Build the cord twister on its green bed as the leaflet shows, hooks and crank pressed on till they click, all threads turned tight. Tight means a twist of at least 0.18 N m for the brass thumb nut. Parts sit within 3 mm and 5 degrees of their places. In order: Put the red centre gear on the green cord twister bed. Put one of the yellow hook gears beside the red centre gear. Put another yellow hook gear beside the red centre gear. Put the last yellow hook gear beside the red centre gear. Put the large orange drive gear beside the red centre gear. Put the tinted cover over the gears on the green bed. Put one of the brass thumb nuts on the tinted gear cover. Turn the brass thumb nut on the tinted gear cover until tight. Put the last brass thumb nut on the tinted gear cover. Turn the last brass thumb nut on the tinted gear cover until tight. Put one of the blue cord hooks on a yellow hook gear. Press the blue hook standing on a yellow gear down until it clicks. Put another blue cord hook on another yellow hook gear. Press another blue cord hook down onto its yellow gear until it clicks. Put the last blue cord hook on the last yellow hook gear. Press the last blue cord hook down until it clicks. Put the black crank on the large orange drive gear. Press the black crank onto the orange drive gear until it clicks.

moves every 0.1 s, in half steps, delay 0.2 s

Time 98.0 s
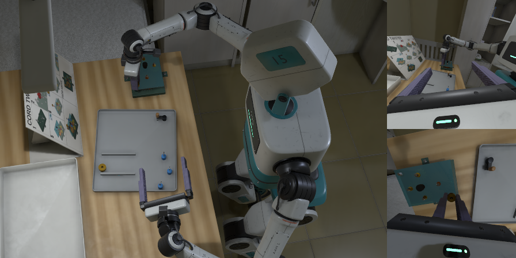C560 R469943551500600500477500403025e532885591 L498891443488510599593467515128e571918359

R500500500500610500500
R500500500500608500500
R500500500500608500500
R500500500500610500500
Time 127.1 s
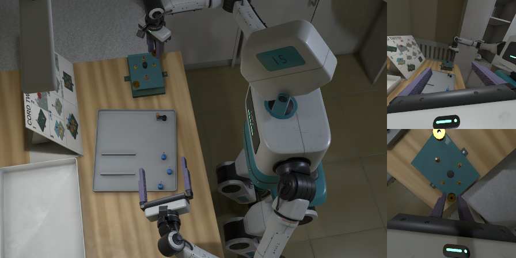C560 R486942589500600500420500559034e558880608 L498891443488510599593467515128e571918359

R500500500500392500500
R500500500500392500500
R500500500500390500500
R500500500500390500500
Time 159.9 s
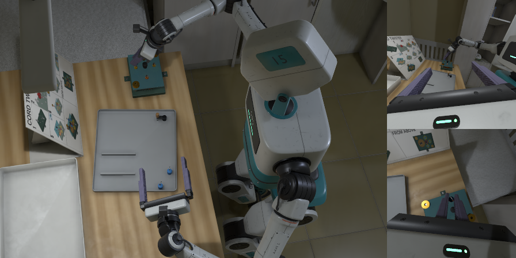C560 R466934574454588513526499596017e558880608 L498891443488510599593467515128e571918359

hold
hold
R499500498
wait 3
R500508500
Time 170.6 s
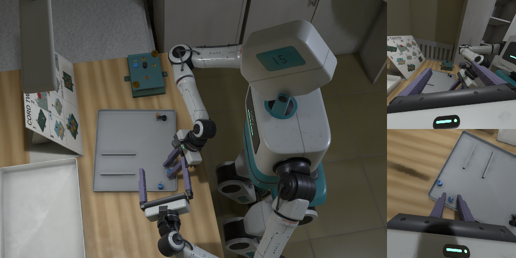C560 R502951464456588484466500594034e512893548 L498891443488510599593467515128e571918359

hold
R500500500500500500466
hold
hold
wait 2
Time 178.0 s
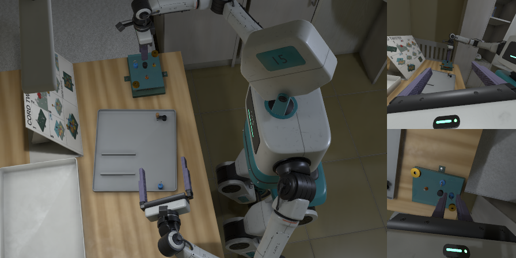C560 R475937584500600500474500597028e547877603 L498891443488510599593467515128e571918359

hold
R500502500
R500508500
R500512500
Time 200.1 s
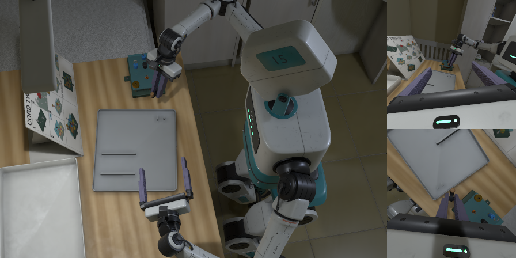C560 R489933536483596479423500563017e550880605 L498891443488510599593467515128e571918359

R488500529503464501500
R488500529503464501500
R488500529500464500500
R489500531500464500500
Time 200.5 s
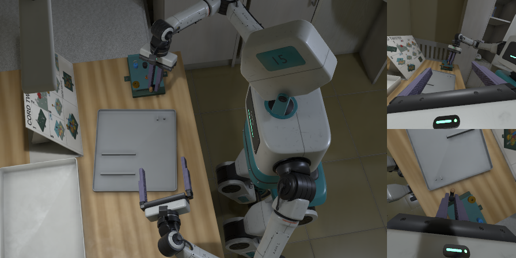C560 R486933543490597476408500540017e551880605 L498891443488510599593467515128e571918359

R489502531500464500500
R488502529501464502500
R486500530501464502500
R487500532500464500500
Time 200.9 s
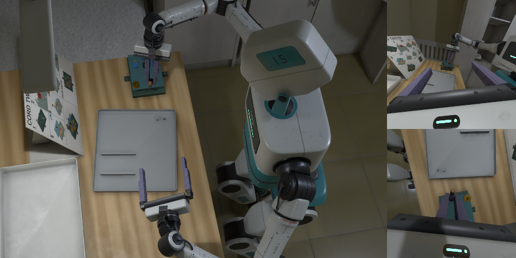C560 R483933550497596474401500513017e550880604 L498891443488510599593467515128e571918359

R489500531502466499500e482494490
R489502531503466501500
R489506524501472502500
R494510516500482500500
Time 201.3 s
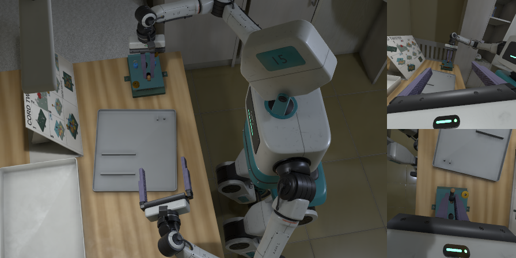C560 R481934557504596474401500486017e547880603 L498891443488510599593467515128e571918359

R498508508500490500500
hold
hold
hold
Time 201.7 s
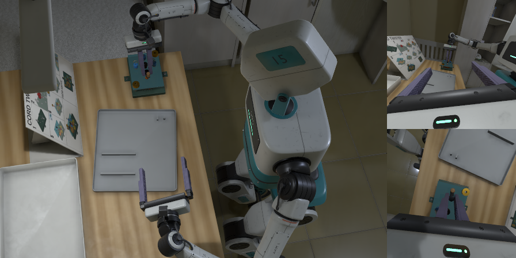C560 R479935560508596475404500471017e544880601 L497891443488510599593467515128e571918359

R500508500
R500518500500498500500
R500518500
R500514500
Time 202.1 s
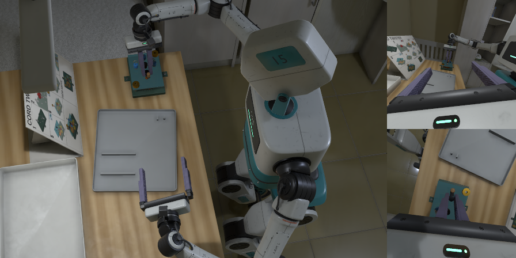C560 R479936560508597475405500470017e545881601 L498891443488510599593467515128e571918359

R500514500
R500516500
R500510500
hold
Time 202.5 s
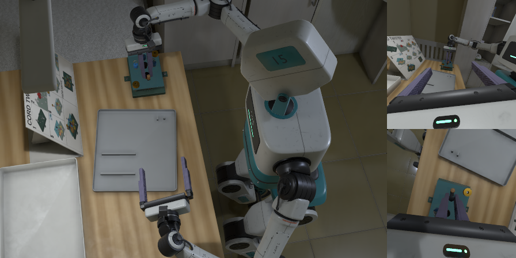C560 R479940561508597475405500469017e545882601 L498891443488510599593467515128e571918359

hold
R500504500499500498511
hold
hold
hold
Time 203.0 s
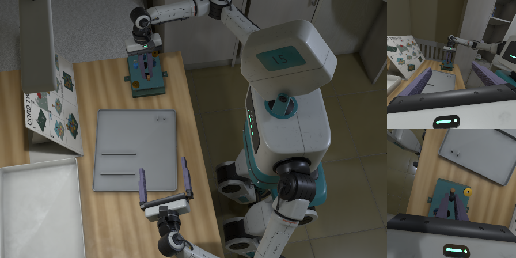C560 R479940561508596475405500470017e545882601 L498891443488510599593467515128e571918359

hold
hold
R500492500504500502500
R498484501510500505500
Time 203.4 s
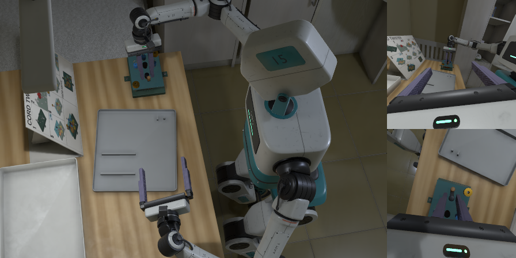C560 R479941561509596475405500470028e545882601 L498891443488510599593467515128e571918359

R498482504518500505500
R499486506523500507500
R498494504527498509500
R498498504524498508500
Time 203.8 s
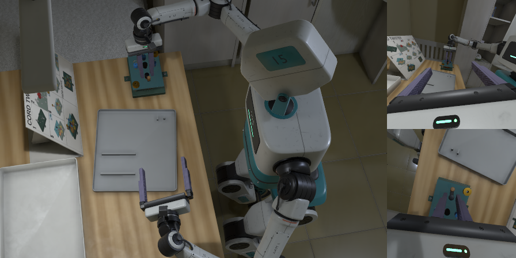C560 R479938561506598482405500469028e544881601 L498891443488510599593467515128e571918359

R499498503518500505500
hold
R500500500
hold
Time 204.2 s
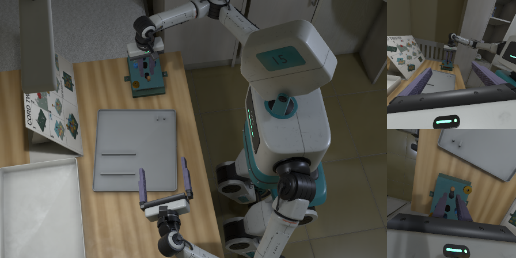C560 R479937562500600499405500469028e543880600 L498891443488510599593467515128e571918359

R500502500500500500480
hold
hold
hold
hold
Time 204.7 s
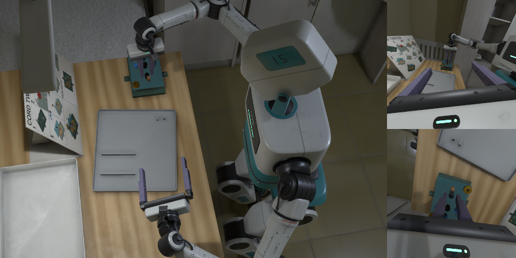C560 R479937562500600500405500469021e542880600 L498891443488510599593467515128e571918359

hold
R500502500
R500510500
R500512500
hold
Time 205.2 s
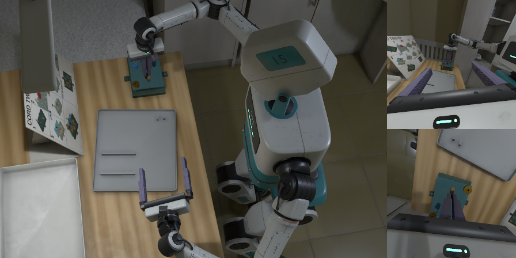C560 R479938562500600500405500469005e542880600 L498891443488510599593467515128e571918359

hold
R501514502
R501520502
R501528502
R501534502
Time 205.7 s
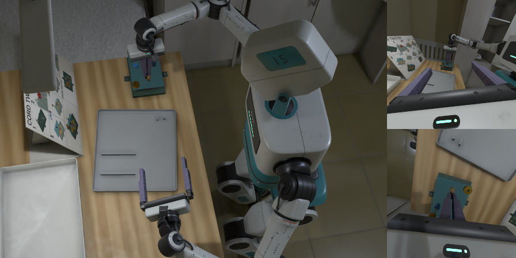C560 R479938562499600500405499469005e543880600 L498891442488510599593467515128e571918359

R501540502
R501546502
hold
hold
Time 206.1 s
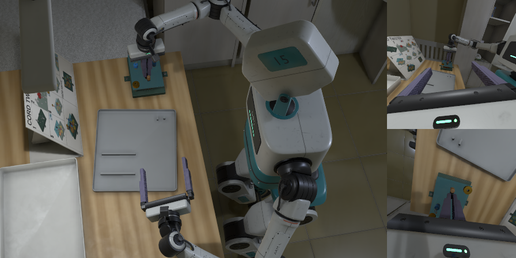C560 R479939562499600500405499469006e543881600 L498891442488510599593467515128e571918359

R501536502
R501526502
R501516502
R501506502
hold
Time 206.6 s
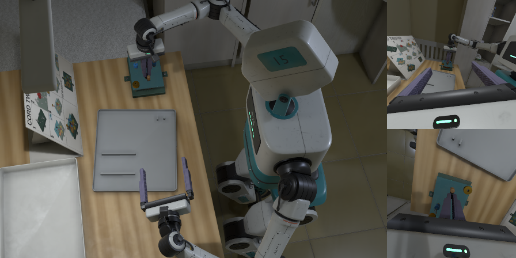C560 R479939562500600500405500469006e542881600 L498891442488510599593467515128e571918359

hold
R500504500
hold
R500502500
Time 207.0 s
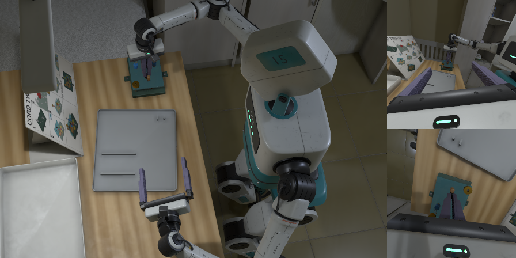C560 R479939562500600500405500469005e543881600 L498891442488510599593467515128e571918359

R503484501
R504462500500498500540
R517438496500500500540
R529426493500500500540
R546432490500500500540
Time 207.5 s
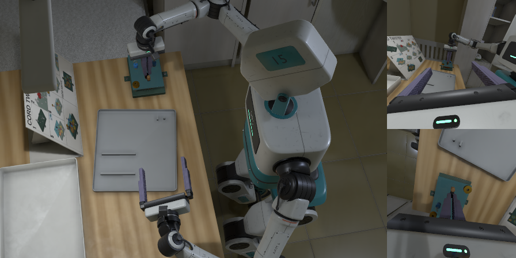C560 R479935562500600500405500468005e543880600 L498891443488510599593467515128e571918359

R556446488500500500540
R549468488499500498522
R535484492
R518494495
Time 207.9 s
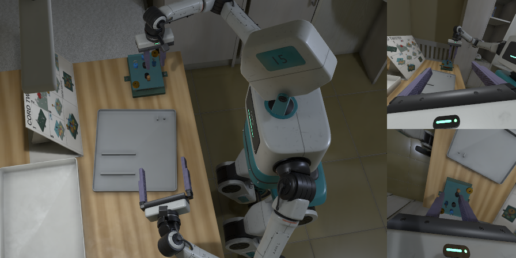C560 R488920559499600500405499468045e546876603 L498891443488510599593467515128e571918359

hold
hold
R500502500
hold
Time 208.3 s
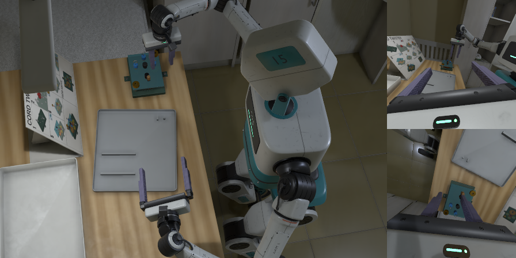C560 R493918558500600500405500469060e548875604 L498891443488510599593467515128e571918359

hold
hold
hold
hold
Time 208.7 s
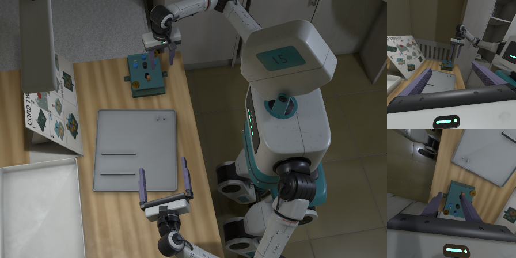C560 R493918558500600500405500469060e548875604 L498891443488510599593467515128e571918359

hold
hold
hold
hold
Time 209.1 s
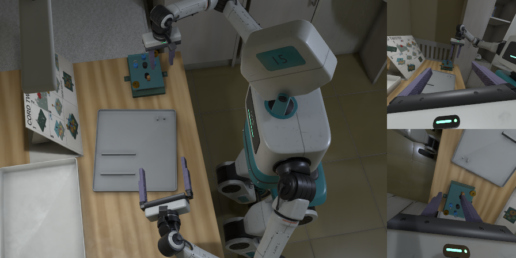C560 R493918558500600500405500469060e548875604 L498891443488510599593467515128e571918359

done
